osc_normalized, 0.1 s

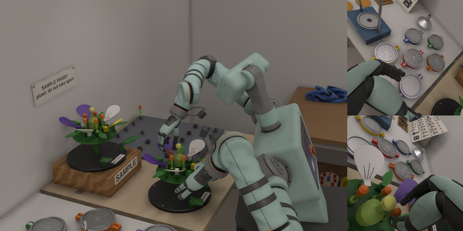R 469 26 938, -1 -2 -100, 67 75 -2, 14, tips 13 21 105, 13 58 106, 6 36 63. L 330 353 1038, 36 -80 -48, -52 -60 62, 81, tips 13 10 103, 18 -89 104, 3 -89 105. Base. Camera 119 1372 1680, 22 -89 -41, -97 -23 -3

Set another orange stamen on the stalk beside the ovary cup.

[0.021, -0.085, 0.070, -0.002, 0.001, -0.055, 0.67, 0.000, 0.000, 0.000, 0.000, 0.000, 0.000, 0.000, 0.000, 0.000, 0.000, 0.000, 0.000, 0.000, 0.000, 0.000, -1.00, 0.000, 0.000, 0.000, 0.000, 0.000, 0.000, 0.000, 0.000, 0.000, 0.000, 0.000, 0.000]
